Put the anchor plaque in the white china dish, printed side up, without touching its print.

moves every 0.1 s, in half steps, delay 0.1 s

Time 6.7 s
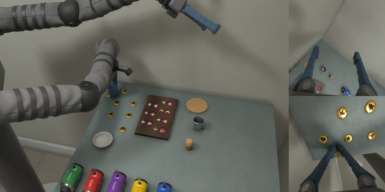C542 R458726499500600500475500403008e448651416 L555623468581554479505457410124e428622503

R487502504
R485502505
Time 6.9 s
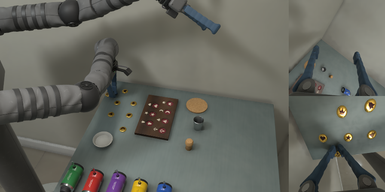C542 R457726499500600500475500403008e448651416 L555623468581554479505457410124e428622503

R487502504
R488502503
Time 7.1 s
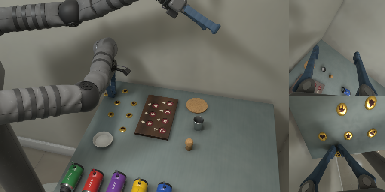C542 R455726499500600500475500403008e448651416 L555623468581554479505457410124e428622503

hold
hold
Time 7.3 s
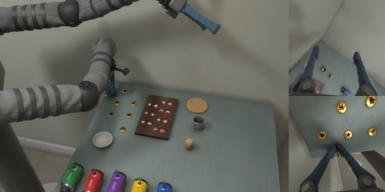C542 R455726500500600500475500403008e448651417 L555623468581554479505457410124e428622503

R498498501498500501532
R500490500
